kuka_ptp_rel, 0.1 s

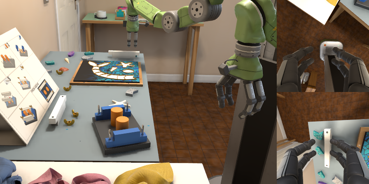R joints 82 19 34 55 131 112 1, 112 -777 97, -17 -29 -94, 49 81 -34, 39, tips 18 -28 147, 18 27 147, -18 27 146, -18 -28 146. L joints -5 -56 89 85 106 164 -159, 347 172 156, 0 0 -100, 0 -100 0, 51, tips 18 34 147, 18 -34 147, -18 -34 147, -18 34 147. Torso joints 745. Base. Camera 951 615 500, -49 -77 -40, -85 53 3

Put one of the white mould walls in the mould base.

R: PTP_REL {A1 -0.53, A2 1.13, A3 -1.08, A4 -0.85, A5 0.34, A6 -0.94, A7 1.15}
R: GRIP(38.3)
L: PTP_REL {A1 -0.05, A2 0.03, A3 0.01, A4 -0.04, A5 -0.03, A6 0.01, A7 0.03}
L: GRIP(51.7)
